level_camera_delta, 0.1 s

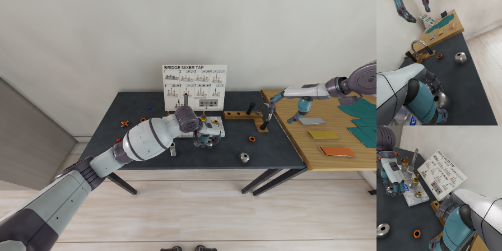R 411 391 392, 0 100 -1, -56 1 83, 60, tips 21 18 153, 34 98 155, 9 98 154. L 110 582 367, 1 100 1, -91 2 -41, 39, tips 21 -28 153, 34 -87 155, 9 -87 154. Base. Head 0 50. Camera 1412, 0 77 64, 100 0 0

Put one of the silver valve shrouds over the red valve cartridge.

R500500500500500500501t500500500i500500500m500500500 L500452500500500500485t501486497i499508499m500505498 B500500500
